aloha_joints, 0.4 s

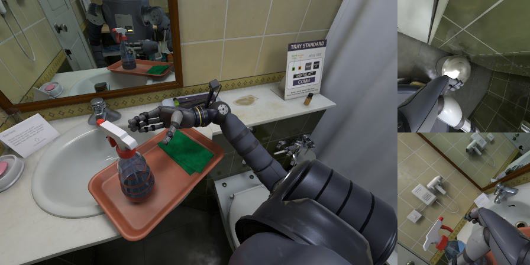R joints 5 36 13 117 116 -63 34, 432 -190 989, -23 97 1, 97 23 7, 96, tips 15 -11 123, 21 102 126, 4 105 125, -13 106 122, -27 101 104. L joints -37 38 -26 92 74 8 89, 260 243 483, 69 -70 -20, -22 -46 86, 96, tips 15 12 123, 21 -106 124, 4 -106 125, -13 -107 122, -28 -104 102. Torso joints 567. Base. Head -44 43. Camera 110 -58 1284, 53 -51 -68, -69 -72 0
[-0.649, 0.670, -0.446, 1.608, 1.299, 0.143, 1.555, 1.00, 0.015, 0.012, 0.123, 0.021, -0.106, 0.124, 0.004, -0.106, 0.125, -0.013, -0.107, 0.122, -0.028, -0.104, 0.102, 0.083, 0.631, 0.227, 2.042, 2.026, -1.102, 0.586, 1.00, 0.015, -0.011, 0.123, 0.021, 0.102, 0.126, 0.004, 0.105, 0.125, -0.013, 0.106, 0.122, -0.027, 0.101, 0.104, 0.567, 0.000, 0.000, 0.000, -0.766, 0.749]

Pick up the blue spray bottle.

[-0.650, 0.669, -0.445, 1.608, 1.299, 0.143, 1.554, 1.00, 0.015, 0.012, 0.123, 0.021, -0.106, 0.124, 0.004, -0.106, 0.125, -0.013, -0.107, 0.122, -0.028, -0.104, 0.102, 0.082, 0.600, 0.129, 2.145, 1.922, -1.005, 0.654, 0.87, 0.015, -0.003, 0.124, 0.021, 0.100, 0.125, 0.004, 0.097, 0.126, -0.012, 0.098, 0.121, -0.027, 0.098, 0.106, 0.567, 0.000, 0.000, 0.000, -0.763, 0.748]
